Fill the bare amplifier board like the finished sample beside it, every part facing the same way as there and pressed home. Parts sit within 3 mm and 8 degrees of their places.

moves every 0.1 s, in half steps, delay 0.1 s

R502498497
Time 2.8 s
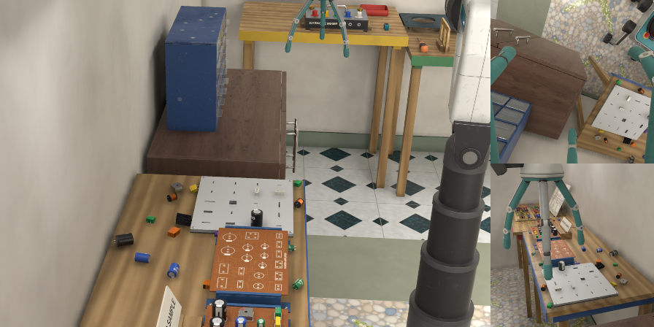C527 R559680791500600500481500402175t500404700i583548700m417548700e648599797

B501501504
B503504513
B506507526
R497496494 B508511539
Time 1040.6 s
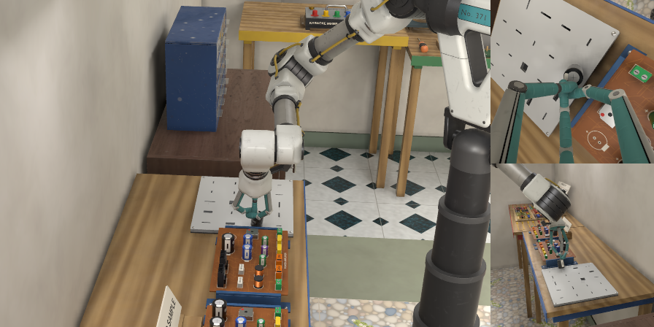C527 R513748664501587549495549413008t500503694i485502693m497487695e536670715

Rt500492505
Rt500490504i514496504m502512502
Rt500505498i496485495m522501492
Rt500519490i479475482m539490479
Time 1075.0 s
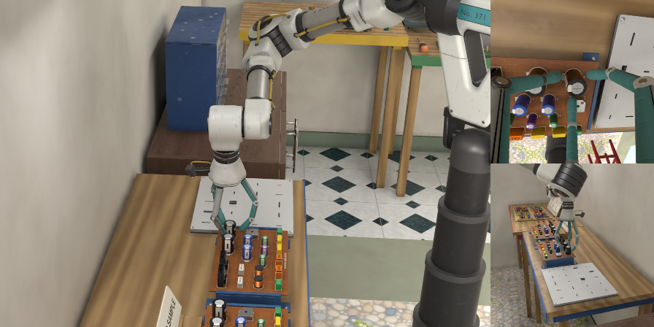C527 R497744643505599513547487587043t500476699i526516699m475514699e523650718

R509368496
R513354494
R518346489
R525346484502504501500
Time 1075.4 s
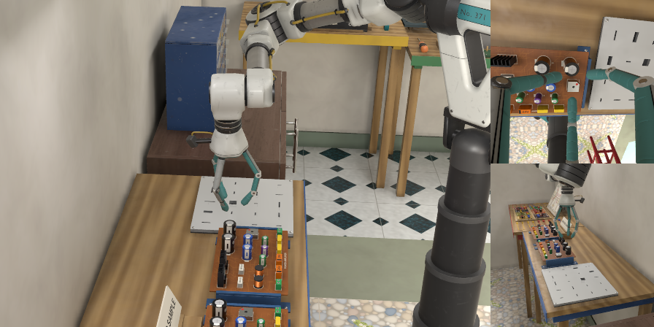C527 R498723643504599512547487587043t500476699i526516699m475515699e521642721

R532356479507526511500
R538374473513554521500e471476463
R541404468517578530500e461470443
R537430463518590538500e454460430
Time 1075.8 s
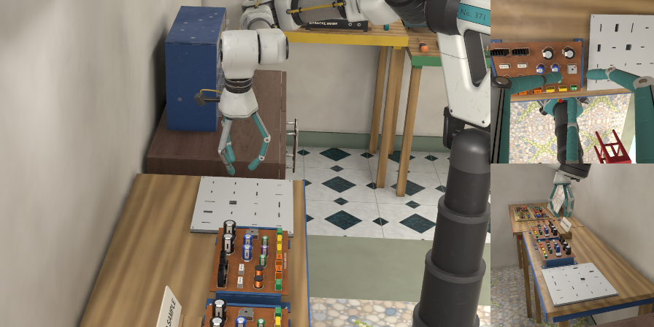C527 R502699640500599515559488580043t500476699i526516699m475515699e517637718

R531456458516596546500e455466422
R526476455513598551500e455456413
R528494454508598555500e458448407
R533506459504598558500e463442403
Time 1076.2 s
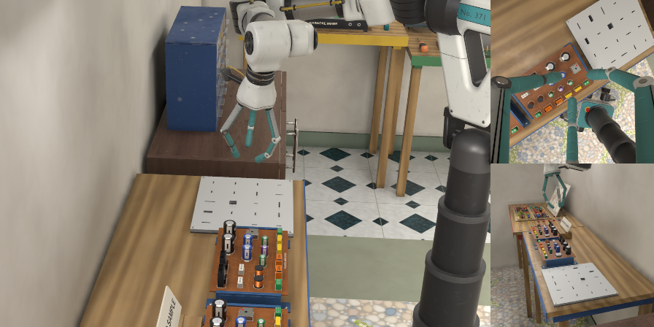C527 R507690634488595527593501537043t500476699i526516699m475515699e509631704

R541522464500596560500e469448400
R548534472497592563500e478460398
R557552484493588565500e485478400
R562568492490584566500e494494393
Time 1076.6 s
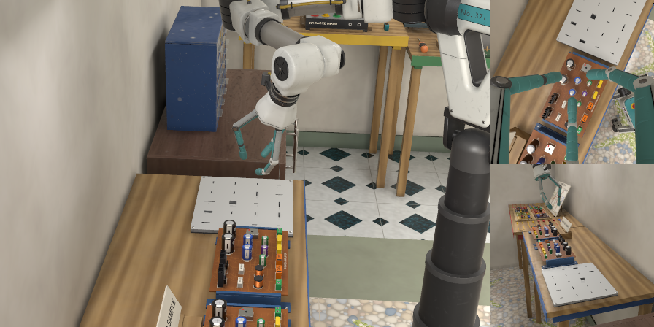C527 R512693628474588540592535483043t500476699i526516699m475515699e503622685

R562592492490570559500e500506390
R557610489491554548500e507506382
R543616485494534531500e509498395
R532610488e511510424
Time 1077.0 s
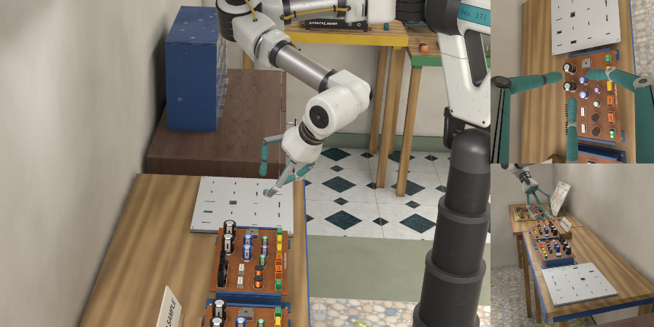C527 R521707626464579550560561448043t500476699i526516699m475515699e503622665

R521592491
R515572494
R509544496
R505520498
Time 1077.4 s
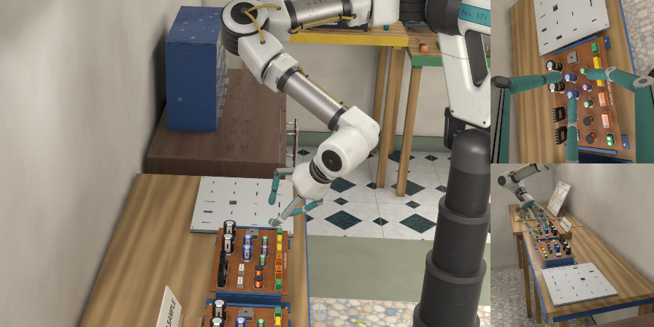C527 R525723625462577552551564443043t500476699i526516699m475515699e505625653

hold
hold
hold
hold
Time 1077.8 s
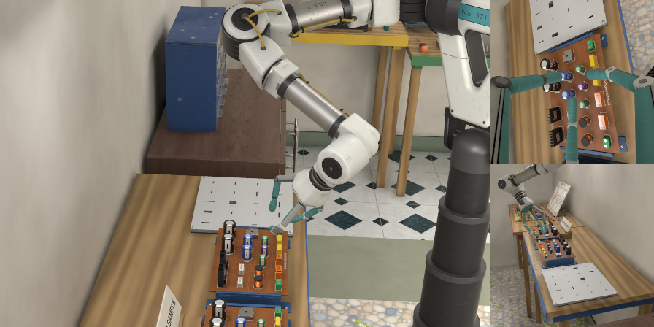C527 R525726624462577551552563442043t500476699i526516699m475515699e505627653

Rt500479502i521512501m479512501
Rt500473503i524513502m476513502
Rt500473502i524513501m476514501
Rt500474500i518510500m481511500
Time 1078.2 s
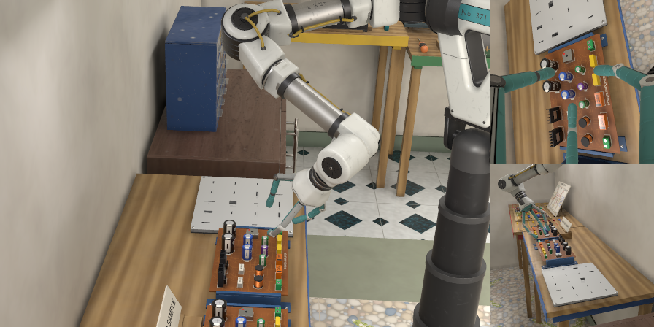C527 R525726624462577551552563442081t500457701i543525701m458524701e505627653

Rt500478500i515508500m485509500
Rt500483500i512507500m488507500
Rt500487500i510506500m490506500
Rt500488500i509505500m491505500
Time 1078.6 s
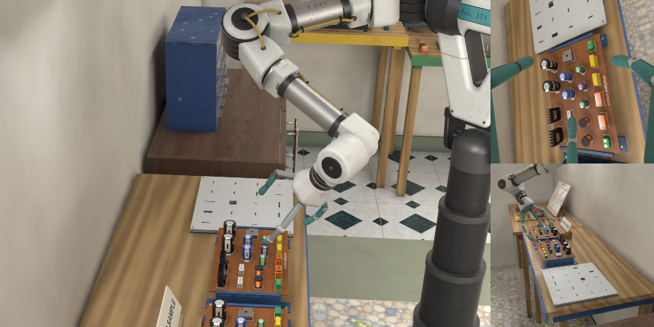C527 R525726624462577551552563442132t500428702i564536701m437536701e505627653

Rt500488499i508505500m491505500
Rt500488498i508505499m491505499
Rt500488498i508505499m491505499
Ri508505499m491505499
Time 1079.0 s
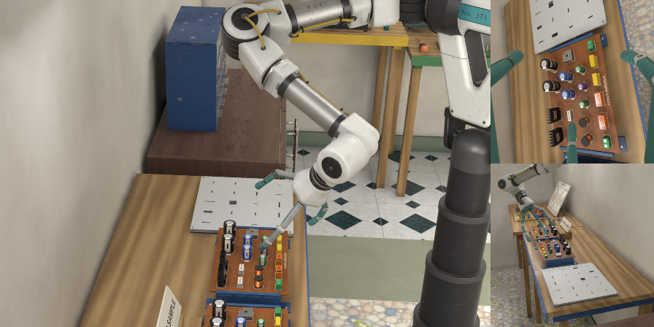C527 R525726624462577551552563442161t500412701i575543701m425543701e505627653

Ri506504499m494504499
Rt500499500
hold
hold
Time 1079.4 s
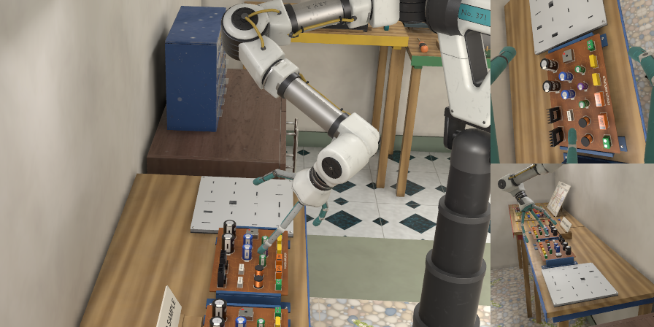C527 R525726624462577551552563442175t500404700i583548700m417548700e505627653

hold
hold
hold
hold
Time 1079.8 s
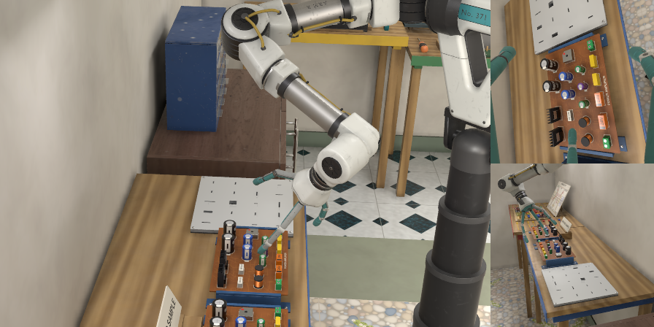C527 R525726624462577551552563442175t500404700i583548700m417548700e505627653

hold
hold
hold
hold
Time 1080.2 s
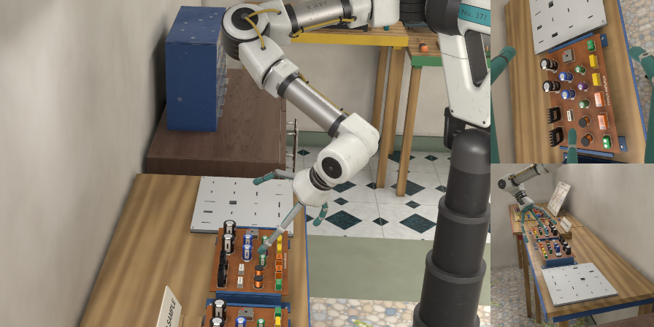C527 R525726624462577551552563442175t500404700i583548700m417548700e505627653

done
